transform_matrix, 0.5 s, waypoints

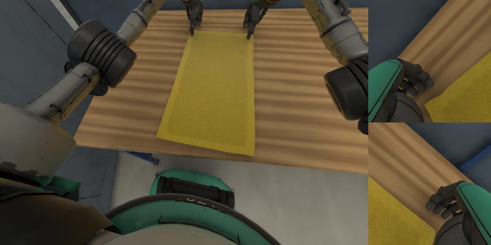R 788 -114 28, 1 0 -100, 99 13 1, 59, tips 15 9 124, 21 83 126, 4 84 126, -13 83 122, -28 86 110. L 790 107 26, 1 1 -100, -99 15 0, 61, tips 14 -8 124, 22 -83 126, 3 -84 126, -13 -83 122, -28 -87 110. Base. Head 12 50. Camera 186 16 347, 40 13 -91, 20 -98 -6
right matrix: -0.128 0.992 0.006 0.788 0.992 0.128 0.004 -0.114 0.003 0.007 -1.000 0.028; gripper: 0.059; thumb: 0.015 0.009 0.124; index: 0.021 0.083 0.126; middle: 0.004 0.084 0.126; ring: -0.013 0.083 0.122; little: -0.028 0.086 0.110
left matrix: -0.151 -0.988 0.006 0.790 -0.988 0.151 0.009 0.107 -0.009 -0.004 -1.000 0.026; gripper: 0.061; thumb: 0.014 -0.008 0.124; index: 0.022 -0.083 0.126; middle: 0.003 -0.084 0.126; ring: -0.013 -0.083 0.122; little: -0.028 -0.087 0.110
base: 0.000 0.000 0.000
head: 0.210 0.874

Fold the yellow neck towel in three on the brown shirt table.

right matrix: -0.128 0.992 0.005 0.783 0.992 0.128 0.004 -0.114 0.003 0.005 -1.000 0.032; gripper: 0.061; thumb: 0.015 0.008 0.125; index: 0.021 0.085 0.125; middle: 0.004 0.085 0.125; ring: -0.013 0.085 0.122; little: -0.028 0.088 0.109
left matrix: -0.142 -0.990 0.004 0.785 -0.990 0.142 0.009 0.108 -0.009 -0.003 -1.000 0.030; gripper: 0.062; thumb: 0.015 -0.008 0.125; index: 0.021 -0.085 0.126; middle: 0.004 -0.085 0.125; ring: -0.013 -0.086 0.122; little: -0.028 -0.088 0.109
